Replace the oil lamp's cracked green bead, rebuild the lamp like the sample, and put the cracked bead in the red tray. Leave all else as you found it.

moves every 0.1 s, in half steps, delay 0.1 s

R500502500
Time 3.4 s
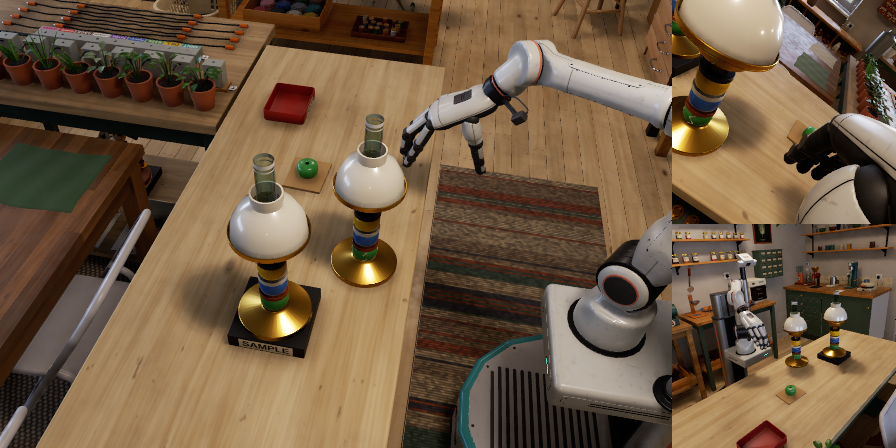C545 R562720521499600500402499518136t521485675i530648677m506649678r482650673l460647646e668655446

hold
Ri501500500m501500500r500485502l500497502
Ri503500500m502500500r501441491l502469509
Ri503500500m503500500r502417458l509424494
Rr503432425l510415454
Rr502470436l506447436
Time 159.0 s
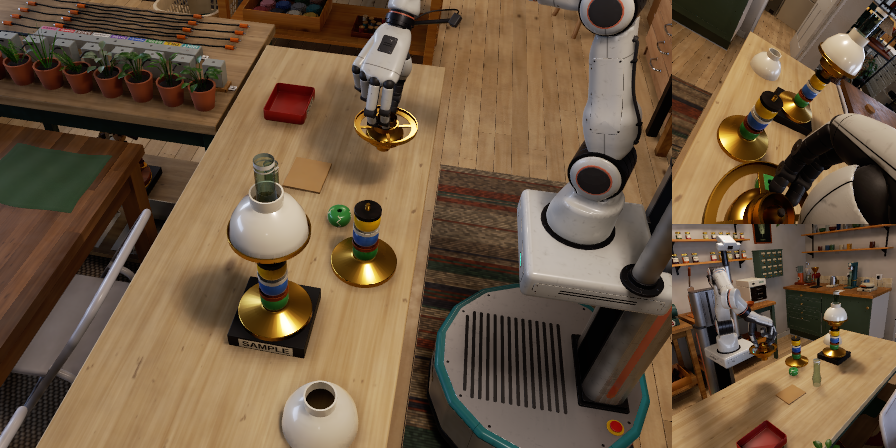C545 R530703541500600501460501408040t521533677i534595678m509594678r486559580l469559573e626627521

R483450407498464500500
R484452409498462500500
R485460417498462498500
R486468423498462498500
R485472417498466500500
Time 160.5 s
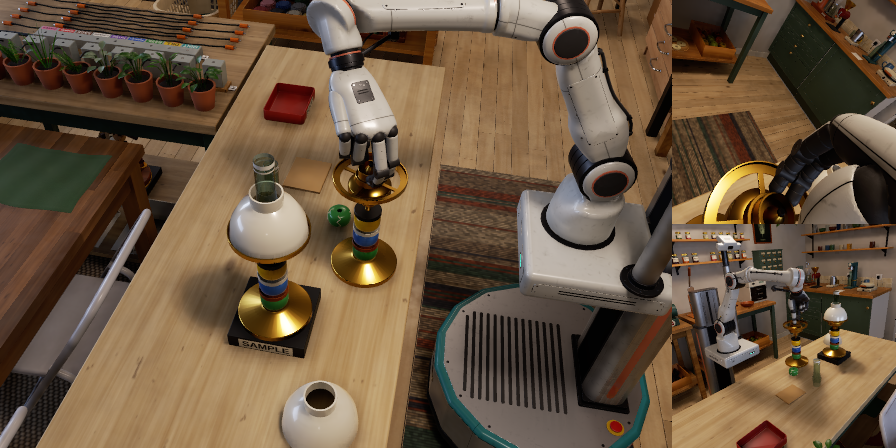C545 R518692482500600501538501408040t521533677i534595678m509594678r485560579l469559572e604634510

hold
hold
hold
R504498503
hold
hold
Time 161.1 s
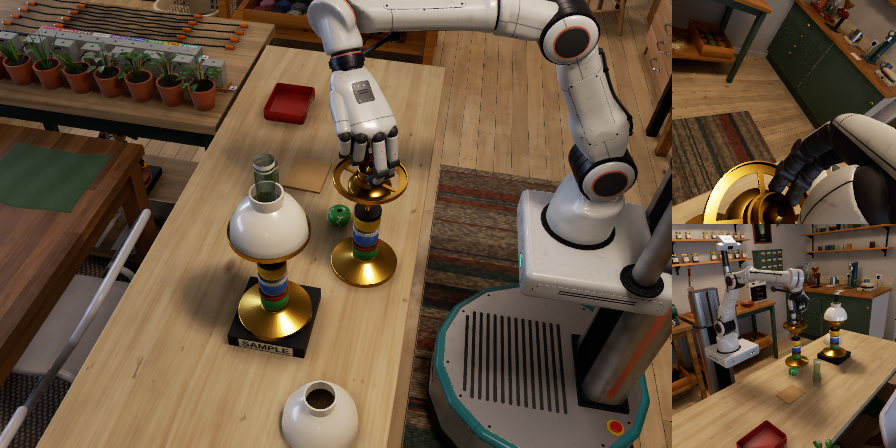C545 R519692482500600500538500408040t522534676i534595678m509594678r486561579l469559572e604634510

hold
hold
R504500501
R504504501
R502506500
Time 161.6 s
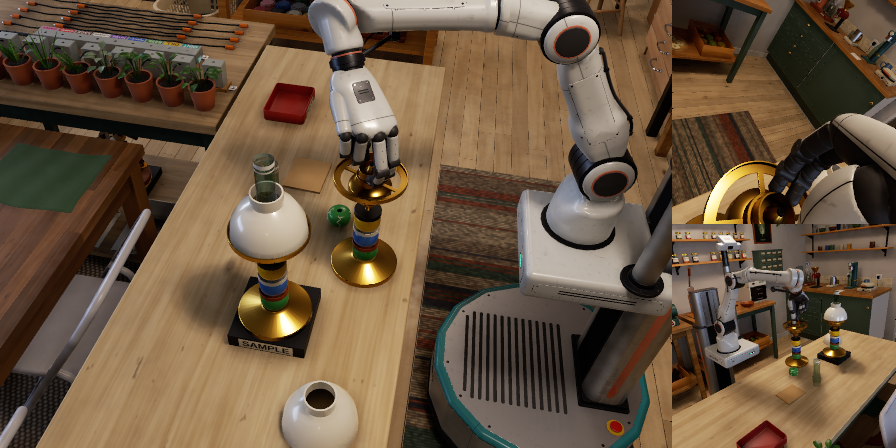C545 R519693483500600500538500408040t522534676i534595678m509594678r486561579l469559572e604634510

R502506500
R502506502
R504506501
R504506501
R504506501
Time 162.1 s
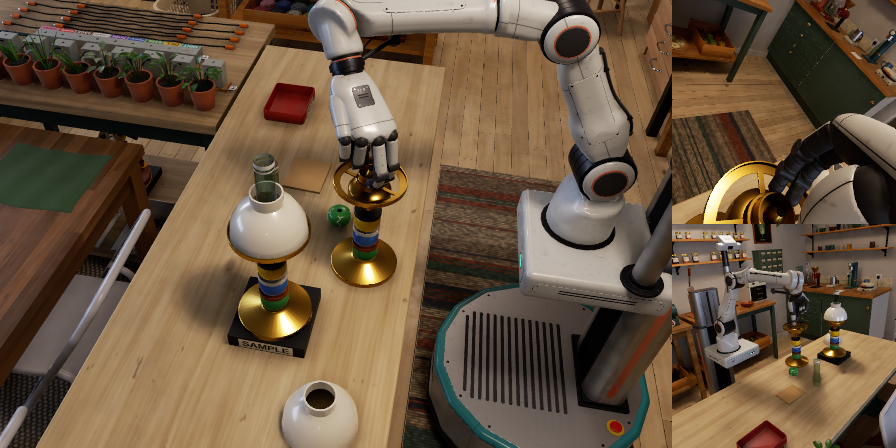C545 R519695482500600500538500408040t522534676i534595678m509594678r486561579l469559572e604634510

R502506502
R502506502
hold
hold
R502498502
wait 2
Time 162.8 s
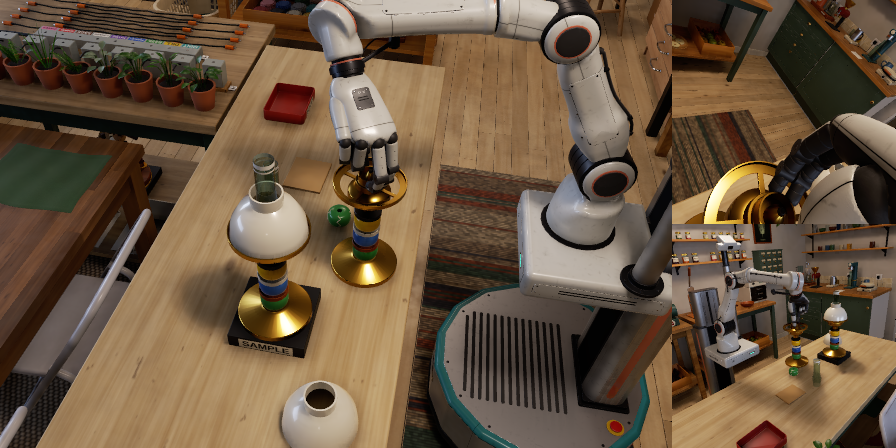C545 R519695482500600500538500408040t522534676i534595678m509595678r486561579l469559572e604634510

hold
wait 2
R504500503500534500500t502520496i498490498m499489496
R503500506500568500500t502518496i498491498m499490496
R505500505500584502500t502517497i498492498m500491497
R503500506500588502500t503516497
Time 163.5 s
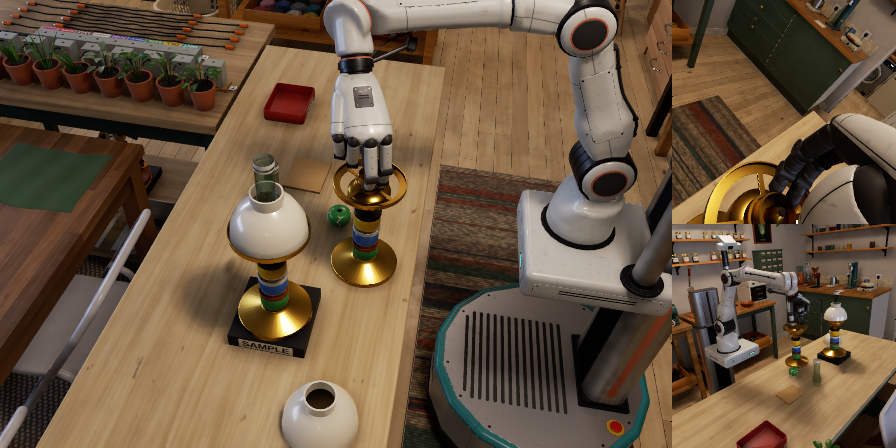C545 R519695482501600501499501400040t521534676i534595678m508595678r486561579l469559572e616629511

R505500505501588504500t503515497i499492498m500491497
R505502505501582504500t503514497
R507502505501576504500
R506502503501570504500m500491497
R506502503503562504500t502513497
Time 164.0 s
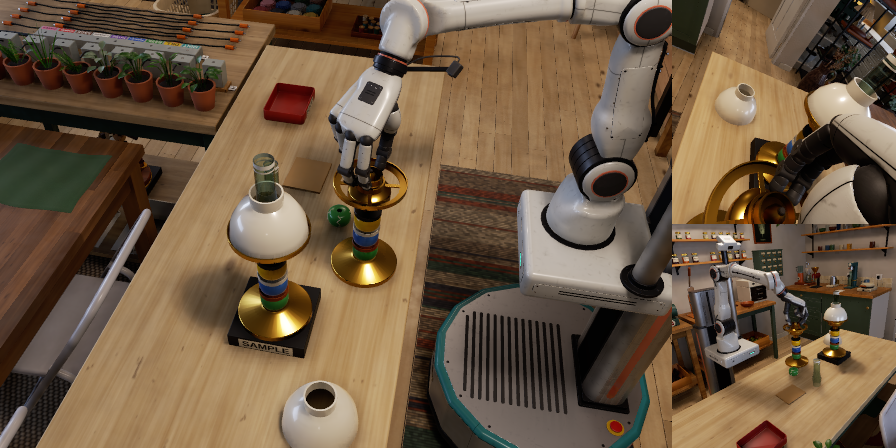C545 R518695483501600499431500428040t522534676i534596678m509596678r486561579l469559572e640624509

R506502503502558502500
R506502503502556502500
R506502503502554502500
R506502503502552500500
R506502501502550500500
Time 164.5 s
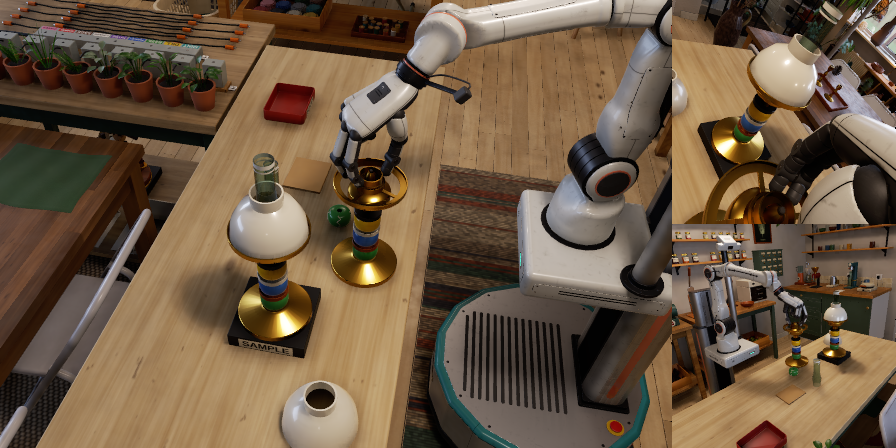C545 R519695483500600499404500473040t522535676i534597678m509596678r486561579l469559572e651624510

R506502501504550499500
R508502501504552499500
R506504501502554500500
R506502501502556500500
R506502501504560497500
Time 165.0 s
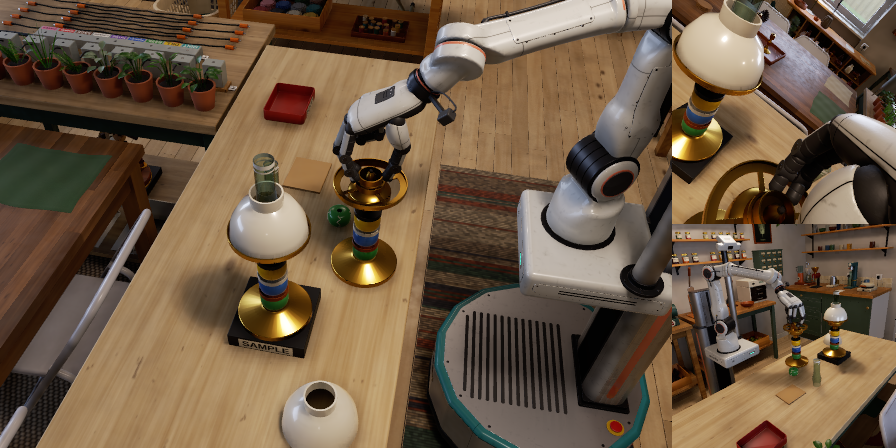C545 R519695483499600499403500522040t522535676i534597678m509596678r486561579l469559572e651624511

R506502501504572497500
R504502499502584498500
R504502499502592498500t500512498
R504502499504596497500
R504502497504596497500
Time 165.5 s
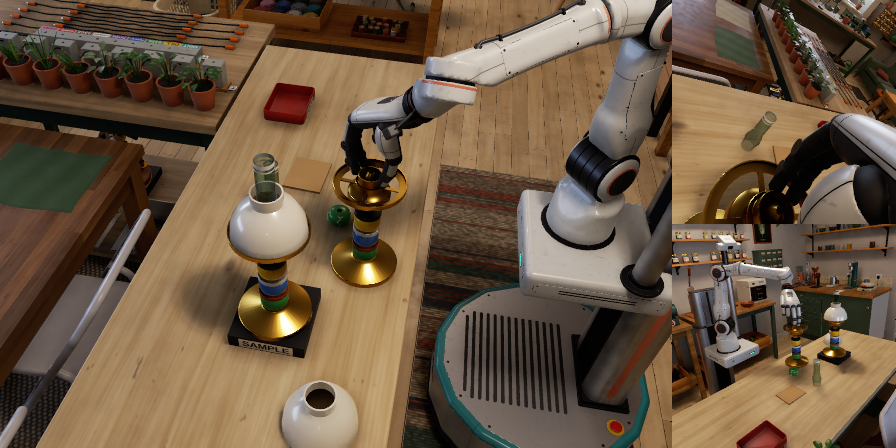C545 R519695483499600499448500585041t523534677i534596678m509595678r486561579l469559572e634624503

R504502497502594498500
R504504497501572496500t500506499i499496499m500496499
R502504498501534496500t501500500i500501500m500499500
Rt500499500m500501500
R504504501500500498500t501498500i500501500m500501500
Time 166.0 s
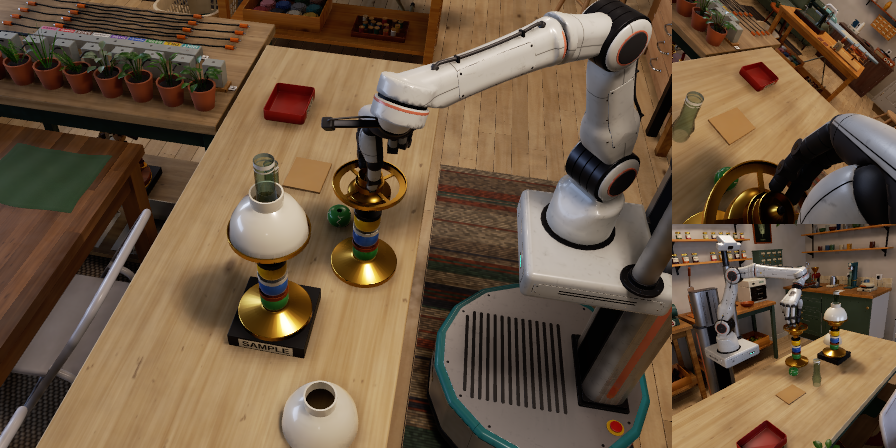C545 R519695482499600500496500600043t523533677i534598678m509597679r486561580l469559572e618629495

Rt500497500i500502500m500501500
Rt500497500i500502500m500502500
Rt499496500i500506500m500507499r500497504l501498504
R502500502t499498500i499504500r500495505l500498504
Rm500504500r500498508l501497508
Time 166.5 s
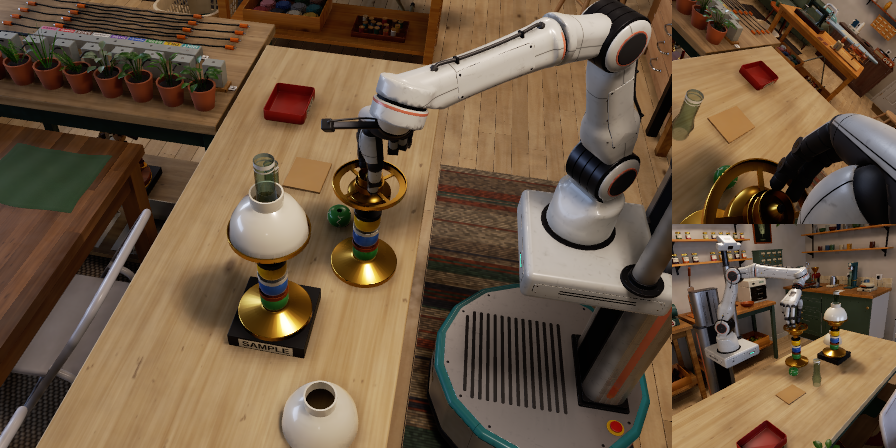C545 R519696482500600500495500600054t522529677i534604678m509603678r486558583l469558575e618629495

R502500502500480500500r500499505l500499505
R502502502500442500500r500500504l501500504
R503500504498416500500t499501500m500499500r500500503l501500502
R504498503498406500500r500500503l501500502
R503498504498404502500r500500503l500500502
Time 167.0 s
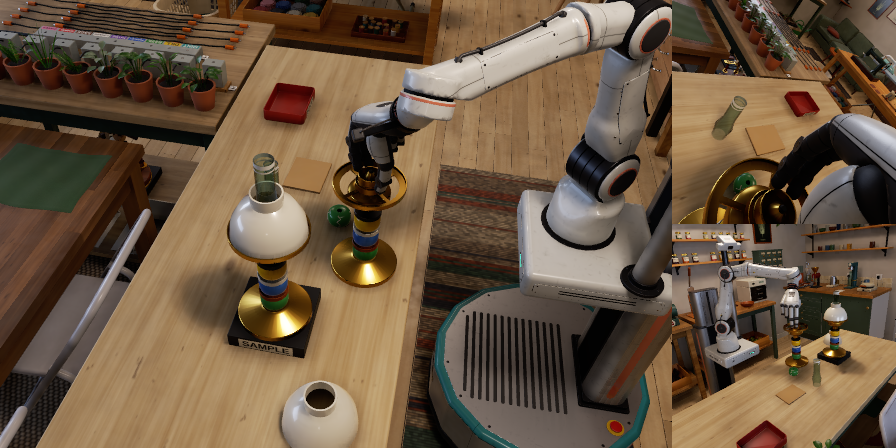C545 R519696482502600501444501583053t521529677i533604678m509604678r486557590l470556582e633625503

R503500504496404503500r500500503l500500502
R504500503496410503500
R503500504497422504500l501499501
R502498502497436504500r500500501l501499501
R502500502496444503500
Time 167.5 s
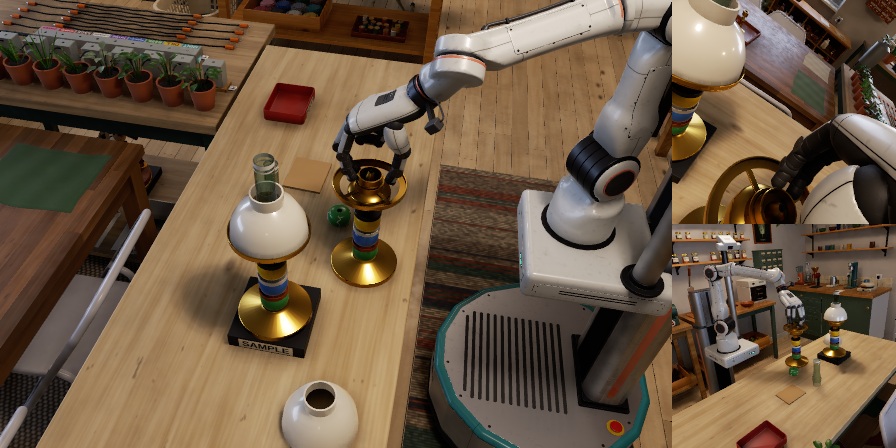C545 R519696482501600501402501519053t521529677i533604678m509604678r486557593l470555584e650624510

R501500504498444502500
R501500504498448502500
R500500502496448503500
R500500502496450501500
R499500504498450500500
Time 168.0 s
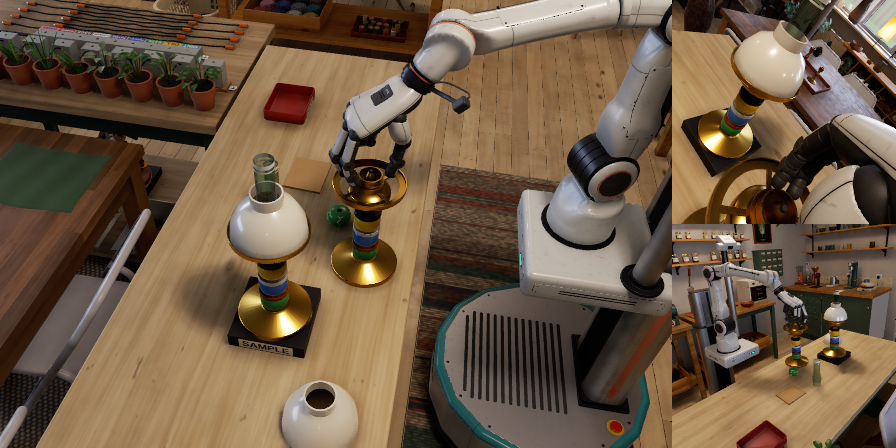C545 R519696483501600501405501469053t521529677i533604678m509604678r486557594l470555585e651624510

R498502502498448500500
R500500502496446501500
R500502502496444501500
R500500502498440500500
R500502500498432498500
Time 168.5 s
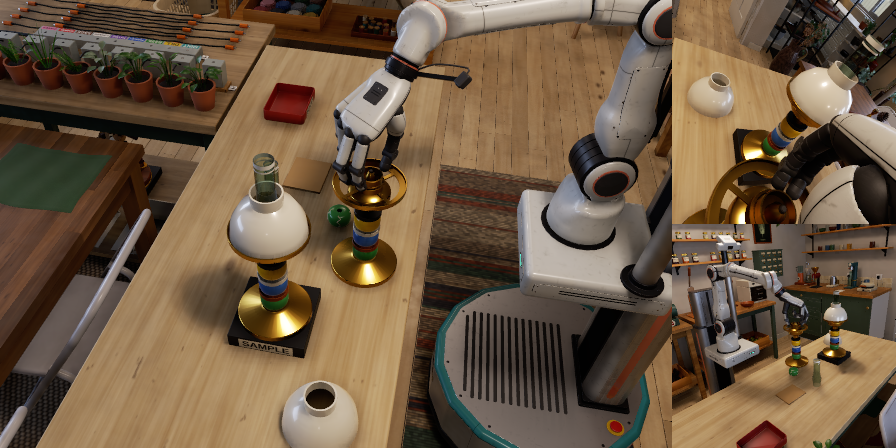C545 R519695483499600501434500425053t521529677i533604678m509604678r486557594l470555585e640624509

R498502502498428498500
R498502502498422498500
R500502502497416496500
R500502500499414496500
R500502500499416496500
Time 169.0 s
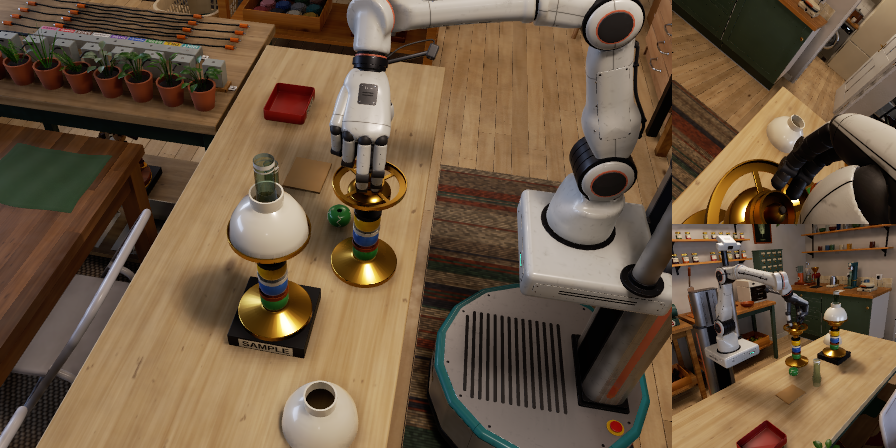C545 R518695483498600500504500400053t521529677i533604678m509604678r486557594l470555585e616629511

R500502498499426496500t500503500i500496500m500496500
R500502500499456496500t500505500i500494500m500495500
R502502500t500505500i500494500m500495500
Rt500504500i500498500m500495500
Rt500499500m500495500
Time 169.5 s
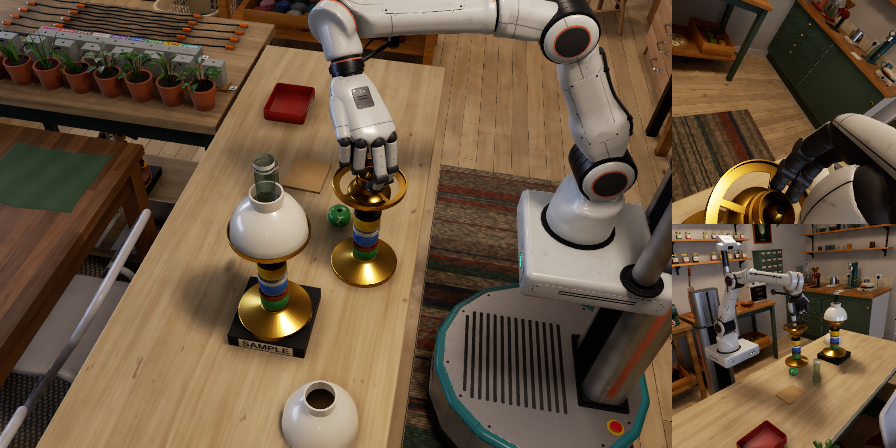C545 R518695483500600500538500408044t521534677i534599679m509598678r486557594l470555585e604634510

Rt500502499i500497499m500499499
R502502502500506500500t501508499i500494499m500497499r500501497l500501498
R503502504500536500500t501514498i499493499m500495498r500500496l501500496
R504500503500564500500t501514497i499493498m500494498r500500496l501501496
R504502503500578502500t502514497i499491498m500493498r500500496l501501496
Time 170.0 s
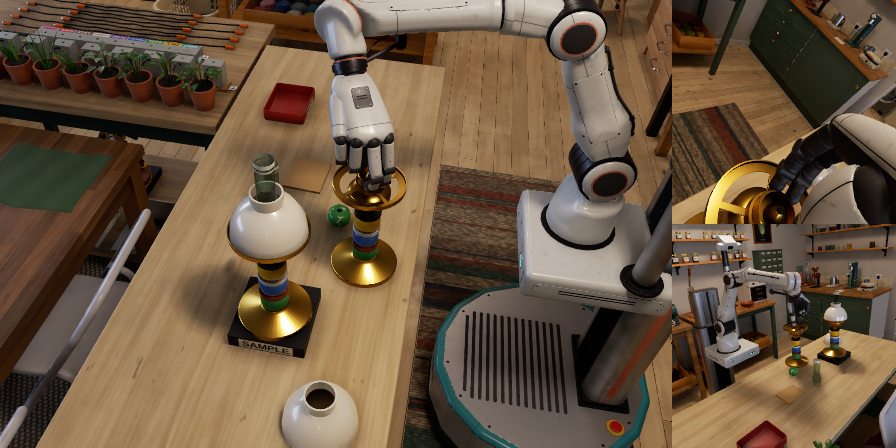C545 R518696483501600500514500401041t520535677i534598678m509597678r486557590l470556581e611631511

R504502503500586502500r500500496l501501496
R506502503500586502500r500501496
R506502501501582504500r500501496l500501497
R506502501503576504500r500501496l500500497
R506502501503570504500t504514497r499501496l500501497
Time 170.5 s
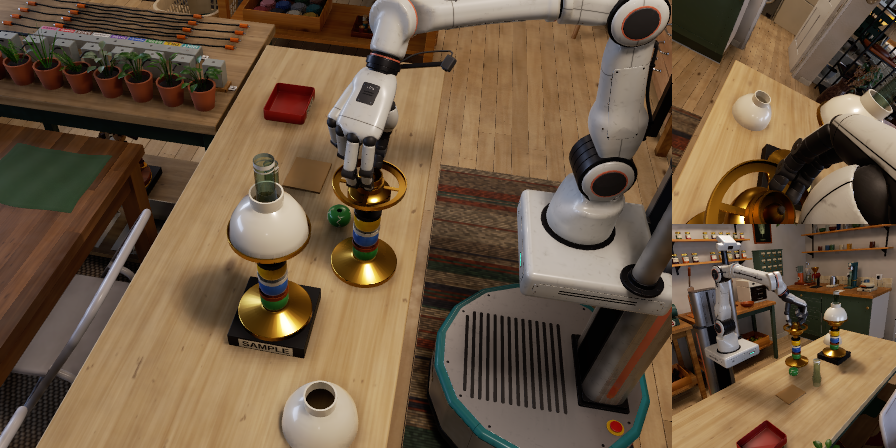C545 R518695483502600500441501420040t520535676i534597678m509597678r486558584l470557576e636624510

R506502501501562504500
R506502501501558504500r499502498l500501498
R506504501502556502500
R506504499502554500500r500502498l500501498
R506504499502552500500
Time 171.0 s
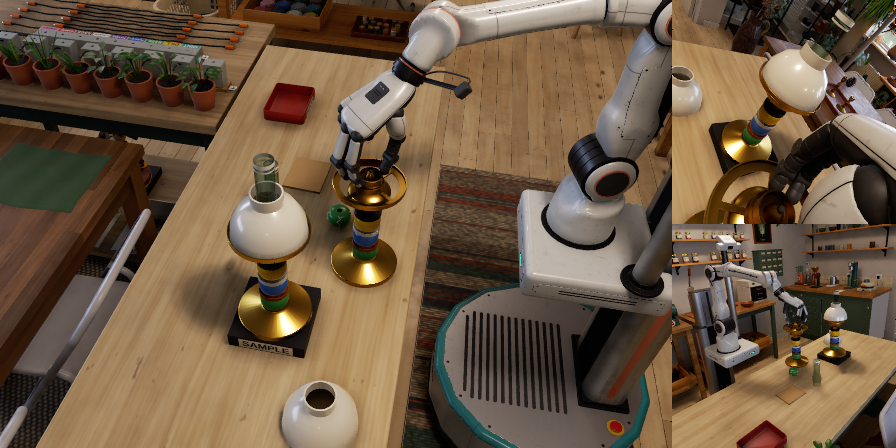C545 R519695483501600499407500464040t521536676i534598678m509597678r486560580l469559573e650623509

R506504499502550502500
R506504499504550501500
R504504499504552499500
R504504499502556498500
R504504499502556500500
